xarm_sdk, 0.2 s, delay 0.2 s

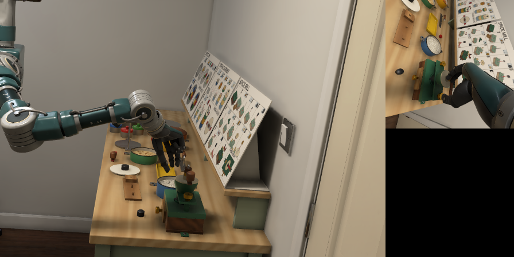R 582 -463 194, 33 -21 -92, 57 82 1, 40, tips 15 20 124, 24 75 125, 6 74 125, -10 40 66, -22 39 60. Camera 265 -1827 676, 25 93 -25, 97 -23 13
arm.set_servo_cartesian([582.0, -463.0, 194.1, 179.3, 23.3, 145.3])
arm.set_gripper_position(353)
arm.move_thumb(15.0, 19.6, 124.3)
arm.move_index(23.9, 74.5, 125.2)
arm.move_middle(6.1, 74.3, 125.4)
arm.move_ring(-9.7, 40.4, 65.7)
arm.move_little(-21.5, 39.1, 59.6)

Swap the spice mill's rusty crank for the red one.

arm.set_servo_cartesian([631.3, -509.6, 227.8, 179.7, 28.6, 148.0])
arm.set_gripper_position(355)
arm.move_thumb(15.0, 19.7, 124.3)
arm.move_index(24.0, 74.8, 125.9)
arm.move_middle(6.0, 74.1, 125.5)
arm.move_ring(-9.7, 40.3, 65.4)
arm.move_little(-20.8, 39.4, 58.7)
